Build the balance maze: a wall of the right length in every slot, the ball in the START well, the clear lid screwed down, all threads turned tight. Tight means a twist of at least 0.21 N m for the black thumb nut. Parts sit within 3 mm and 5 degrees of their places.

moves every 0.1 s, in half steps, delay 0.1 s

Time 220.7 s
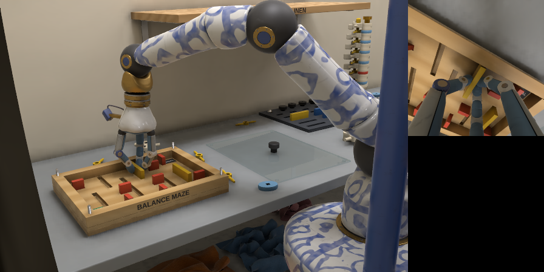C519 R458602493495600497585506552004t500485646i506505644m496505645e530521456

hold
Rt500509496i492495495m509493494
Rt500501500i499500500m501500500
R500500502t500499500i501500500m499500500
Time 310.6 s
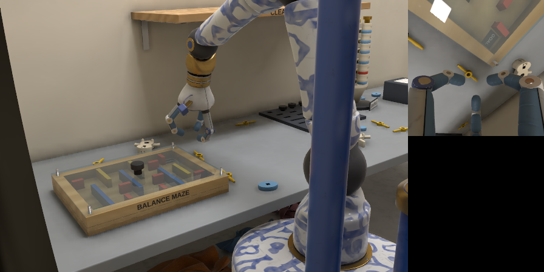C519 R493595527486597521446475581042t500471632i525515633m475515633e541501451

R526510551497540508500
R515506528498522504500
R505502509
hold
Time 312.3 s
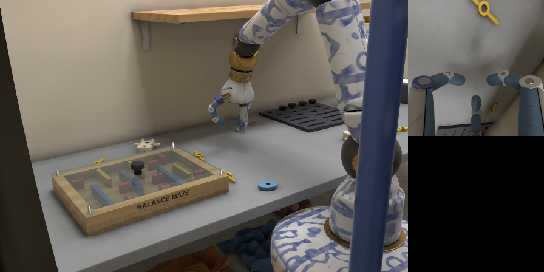C519 R523596551486597522463475590042t500471632i525515633m475515633e565502470

B500445500
B500443500
B500441500
B500439500
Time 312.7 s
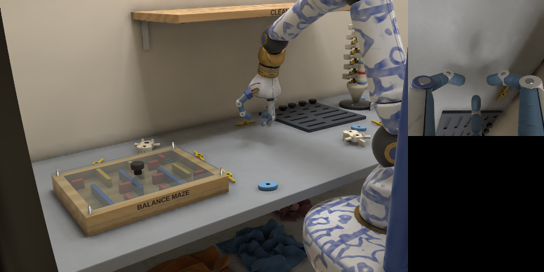C519 R544596564486597522463475590042t500471632i525515633m475515633e586502484

B500437500
B500437500
B500437500
B500438500
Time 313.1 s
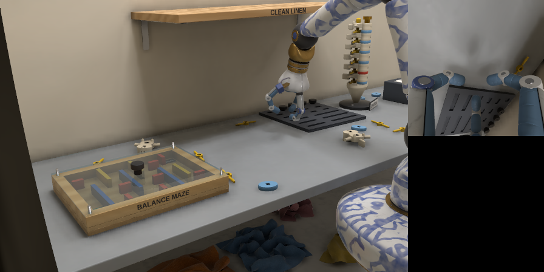C519 R567596579486597522463475590042t500471632i525515633m475515633e609502499

B500438500
B499440500
B499442500
B500444500
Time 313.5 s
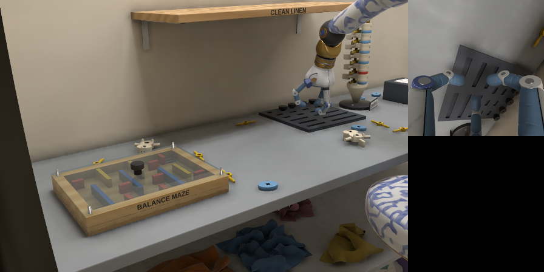C519 R590596593486597522463475590042t500471632i525515633m475515633e632502513

B501447500
B500451500
B500455500
B500459500
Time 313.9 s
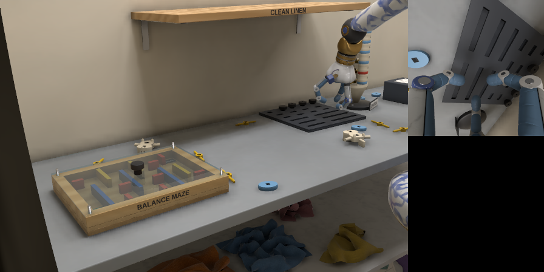C519 R609596605486597522463475590042t500471632i525515633m475515633e650503525

B500464500
B500468500
B500473500
B500479500
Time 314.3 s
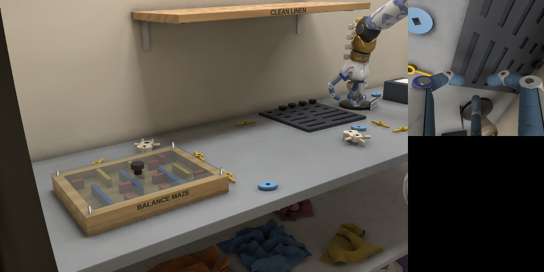C519 R622596613486597522463475590042t500471632i525515633m475515633e662502532

B500485500
B500490500
hold
hold
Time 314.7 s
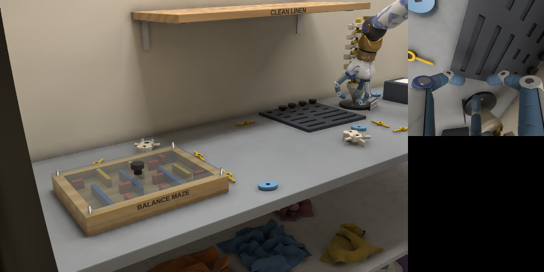C519 R625596615486597522463475590042t500471632i525515633m475515633e666502535

hold
hold
R480498504499500510500
R457498507498498522500
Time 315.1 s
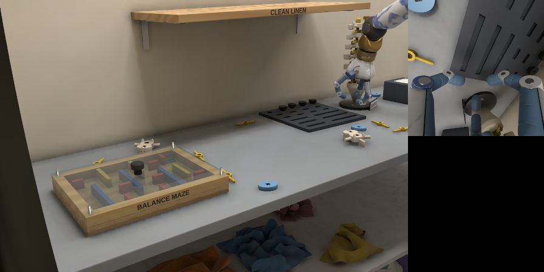C519 R623596615483596521464474590042t500471632i525515633m475515633e666503535

R437498511497496530500
R421496515496494535500
R404498521492486537500
R394502528492480539500
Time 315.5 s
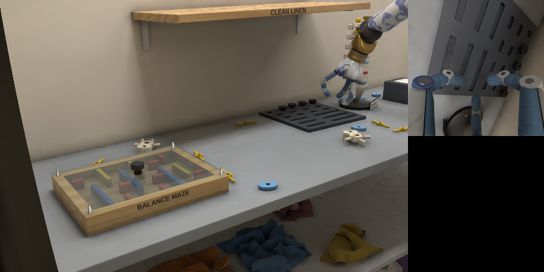C519 R605595618460590516466469589042t500471632i525515632m475515633e662505542

R393506536490474533500
R402506543489468525500
R419508549490464515500
R441506551491466505500
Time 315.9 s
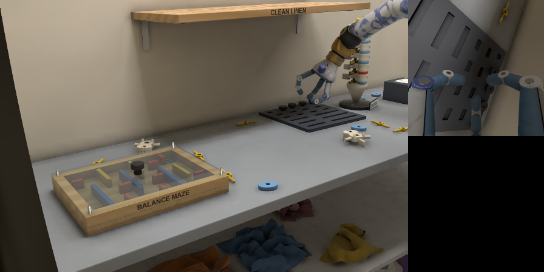C519 R584597627444583497452470582042t500471632i525515632m475515633e653518560

R467504550491476491500
R494502551491488477500
R520502552496502464500
R540504554501514458500
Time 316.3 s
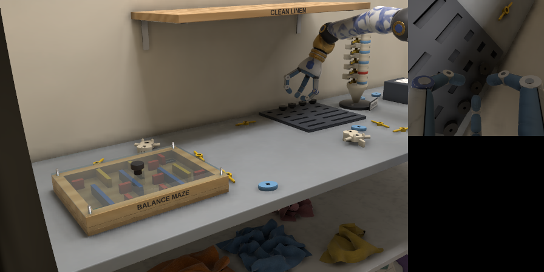C519 R582598638459590487440484578042t500471632i525515632m475515633e645535574

R552506550507522459500
R558508548512526462500
R555508544513526468500
R549510539511524473500
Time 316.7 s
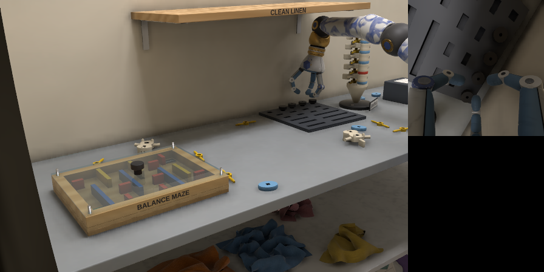C519 R595599649484599498452494588042t500471632i525515632m475515633e642543578

R542508532512520479500
R531506523508516485500
R517502512505510491500
hold
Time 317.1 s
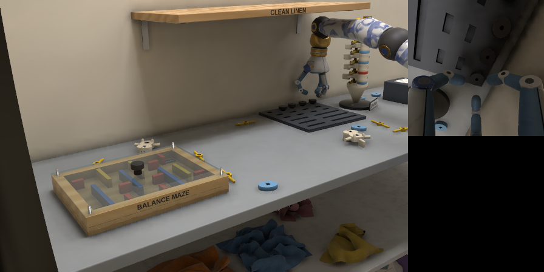C519 R602601654496600505462494592042t500471632i525515632m475515633e641546579

hold
hold
R496514500500500498500
R490526501t500503500i498499500m502498500
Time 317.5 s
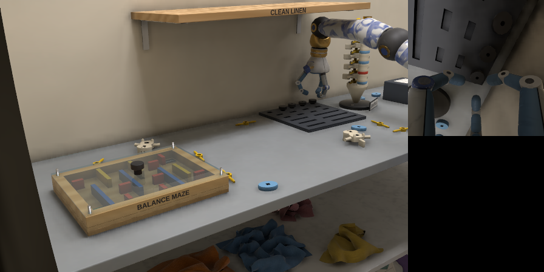C519 R602602654497600505462494592042t500471632i525515632m475515633e640546579

R492530501t500506500i496498500m504497500
R498526500498500500500
R500516500t500504500i496498500m504498500
Rt500503500i496498500m504498500
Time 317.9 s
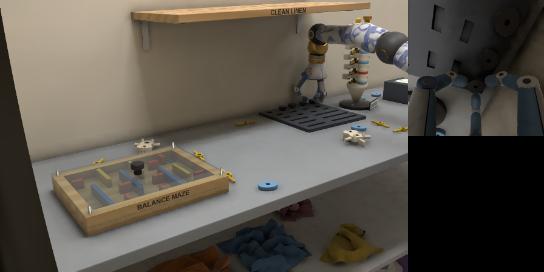C519 R601607654497600504462495593033t500476632i522513632m479512633e639549579

Ri496498500m504498500
Rt500503500i496497500m504498500
R500500500t500503500i496497500m504498500
Rt500499500i499499500m501500500
Rt500502498i495498497m505497497
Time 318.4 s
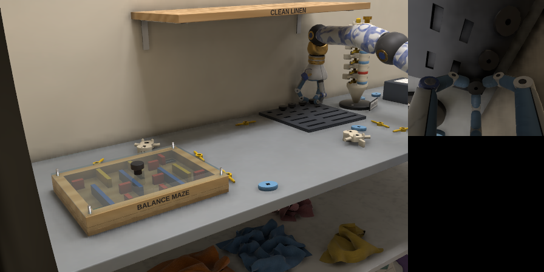C519 R601607654497600504462495592026t500479633i518510633m482510633e639549579

Rt500505496i491495494m509495494
R500496500t500507495i489494492m511494492
R500476500502500500500t500507496i490495493
R500458498504500500500i491495495m510495494
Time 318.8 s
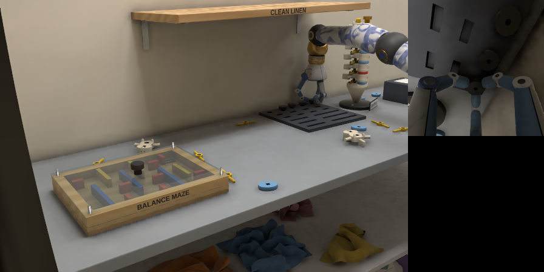C519 R600605654497600505462495592024t500479632i517509631m483509632e640548579

R499460494508496495500i491496495
R495470489509492489500
R487480477512488479500
R484488468515482468500
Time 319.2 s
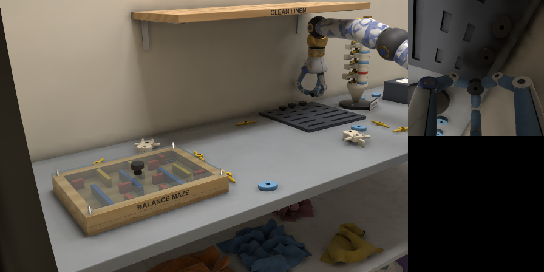C519 R600598652505599512457492590023t500479632i517509631m483509632e637545574

R474490451515470456500
R468486433512460448500
R459484408498446448500e439504424
R453482391482434452500
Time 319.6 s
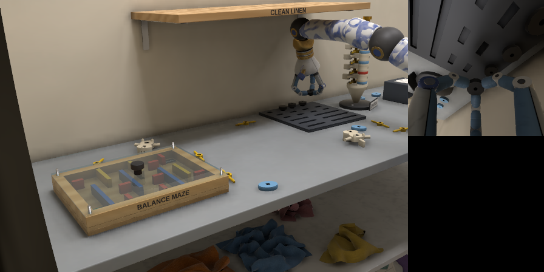C519 R594595638533591524431506572023t500479632i517509631m483509632e625543560

R451488383471426457500
R453494383463426462500
R454500380460426466500
R458504376460424468500
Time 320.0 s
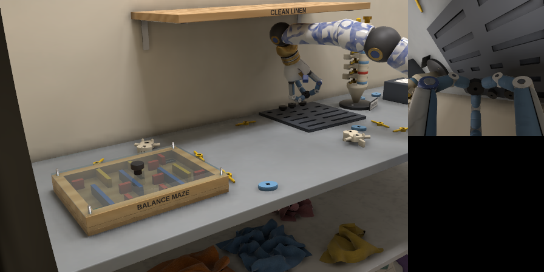C519 R583593613545586524411541519023t500479632i517509631m483509632e618541546

R461504372463424474500
R463506371466426482500
R466504373466426488500
R468500373465426494500
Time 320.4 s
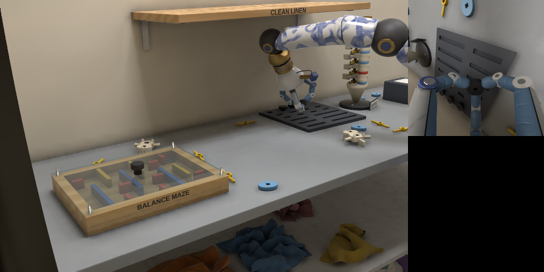C519 R576595588544586528422551465023t500479632i517509631m483509632e620532530

R470498373464426498500
R472496374462424502500
R470494375460422504500m509494494e539460469
R468492377460420506500
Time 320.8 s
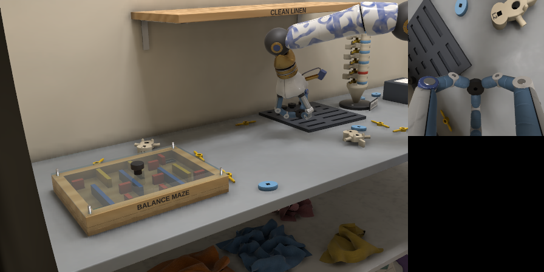C519 R568594560529592525459535416023t500479632i517509631m483509632e628521521

R466490379462418506500
R468490379464418506500
R468490379471416507500
R467490383475418509500
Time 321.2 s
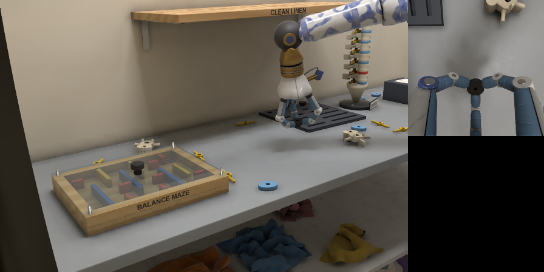C519 R561593533513598512518510402023t500479632i517509631m483509632e633517518

R470492393479424508500
R471494407483432508500
R477494422487444508500
R481494440491456507500
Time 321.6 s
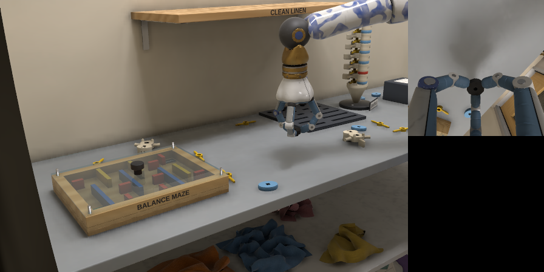C519 R554591510503600503568500427023t500479632i517509631m483509632e632518516

R490496467494476505500
hold
R500500500t500505497i493497496m508495495
Rt500504498i494498498m506496497
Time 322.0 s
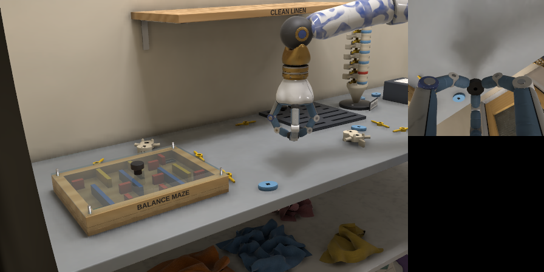C519 R552591504501600500578500438023t500479632i517509631m483509632e632518515

hold
B500502500
Ri494497497m507496496 B500505500
B500510500
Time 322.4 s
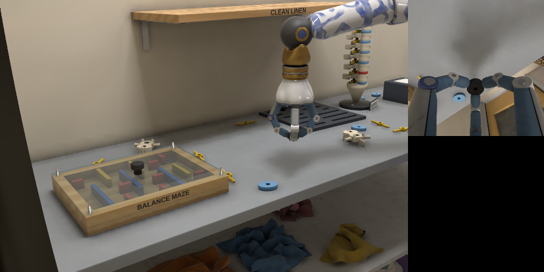C519 R552591503500600500578500438024t500479632i517510632m483509632e631518515

B500514500
B500517500
B500521500
B500525499
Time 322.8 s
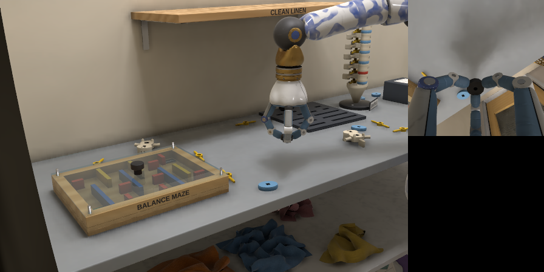C519 R546591500501600500578500438024t500479632i517510632m483509632e625518511

B500529499
B500532500
B500535500
B500537500
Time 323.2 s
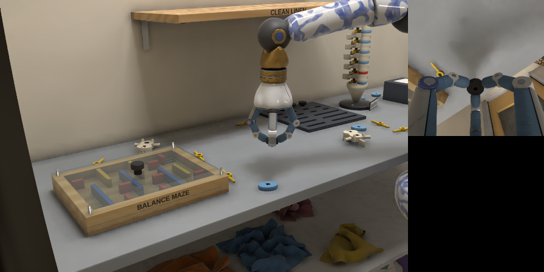C519 R535591493501600500578500437024t500479632i517510632m483509632e613518504

B500540499
B500543499
B500545500
B500546500
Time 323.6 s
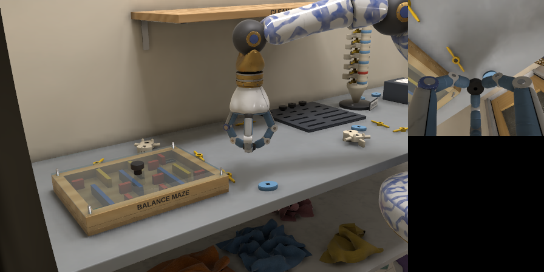C519 R517591482501600500578500437024t500479632i517510632m483509632e597518494

B500547499
B500548499
B500548500
B500549500
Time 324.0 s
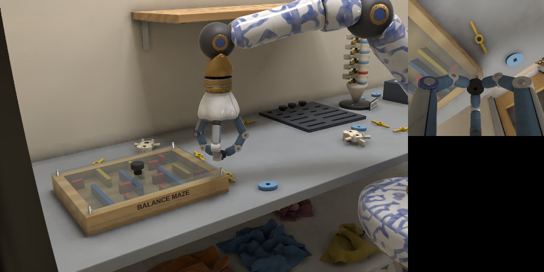C519 R500591471501600500578500437024t500479632i517510632m483509632e579518483

B500549499
B500549499
B500548500
B500547500
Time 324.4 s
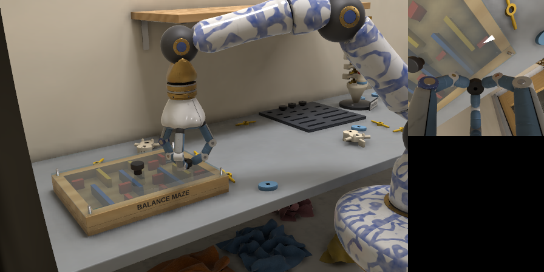C519 R484591461501600500578500437024t500479632i517510632m483509632e561518471

B500545499
B500544499
B500542500
B501539500
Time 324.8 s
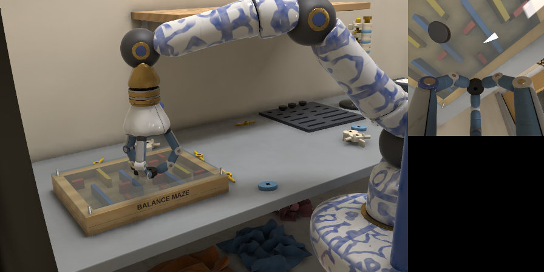C519 R465591450501600500578500437024t500479632i517510632m483509632e544518461

B501537499
B500534499
B499531500
B500527500
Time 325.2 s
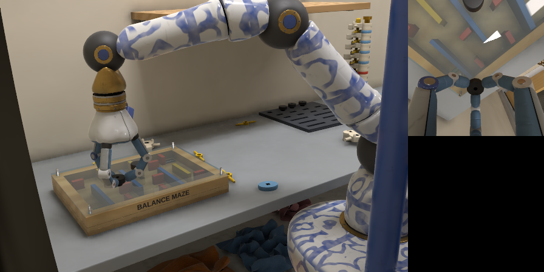C519 R453591443501600500578500437024t500479632i517510632m483509632e532518453

B500524500
B500521500
B500517500
B500512500
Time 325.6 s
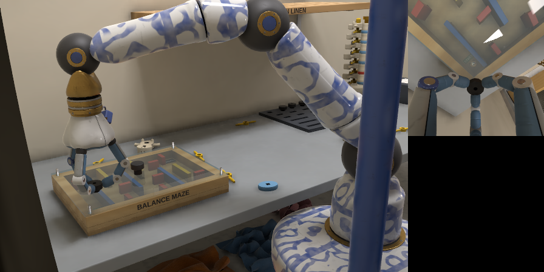C519 R444591437501600500578500437024t500479632i517510632m483509632e524518448

B500508500
B500505500
hold
hold
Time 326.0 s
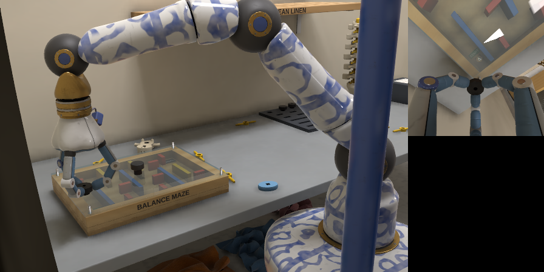C519 R442591436501600500578500437024t500479632i517510632m483509632e522518447

hold
R511512495
R519522490
R515516490500500502500
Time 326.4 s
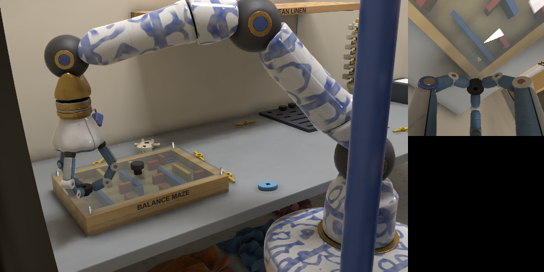C519 R443593435501600500577500437024t500479632i517510632m483509632e523517447

Ri495496496m507497496
hold
hold
R498498500i494497497
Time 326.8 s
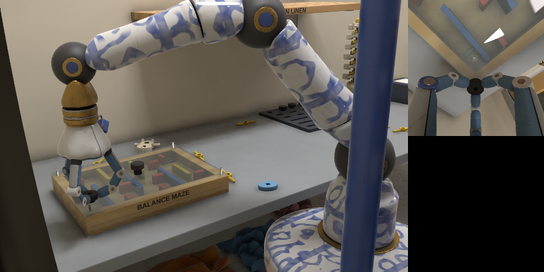C519 R445594434500600500577500437024t500479632i518509632m483509632e524517447

hold
R498502498
R500506496
R500508496
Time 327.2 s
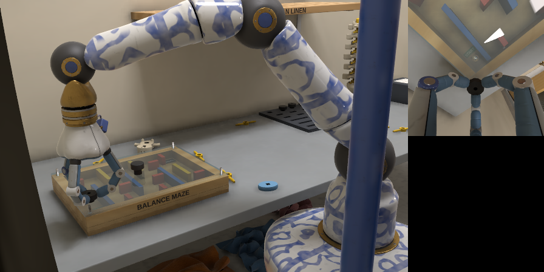C519 R444594434500600500578500437024t500479632i518509632m483509632e523517447

R499508494
R499506494
R500506496
R500506500
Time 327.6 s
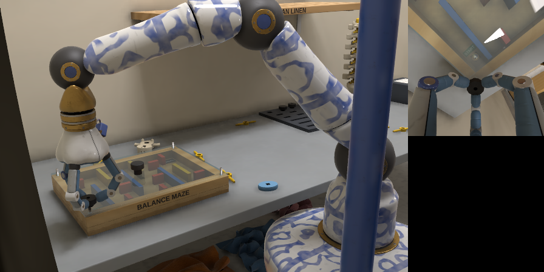C519 R444596433500600500578500437024t500479632i518509632m483509632e523517446

R500506502
hold
Ri493497497m507495496
hold
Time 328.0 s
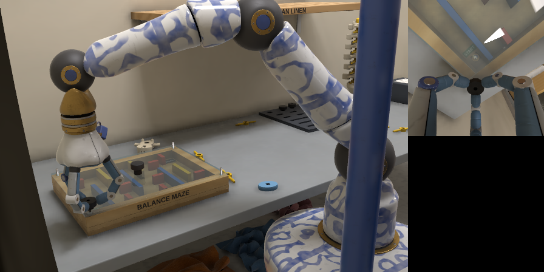C519 R444597433500600500578500437024t500479632i518509632m483509632e523518446

hold
R500502500498550498500t500503498i495498497m506497496
R500506500498598498500i496499498m505498497
R500506502500614498500t500502499i497500499m504498498
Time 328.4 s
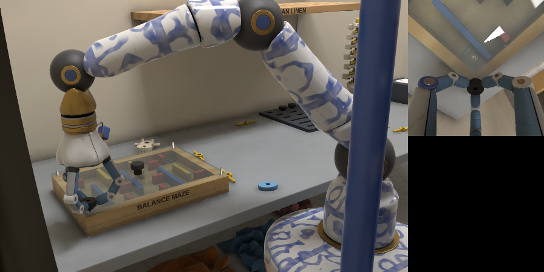C519 R444598433500600499559499419024t500479632i517509632m483509632e523518445

R500504502502616498500
R498504502502616498500i497499498m505497497
R500504502500616500500t500503498i496498498m505496497e503500473
R500502502500616500500m505496497
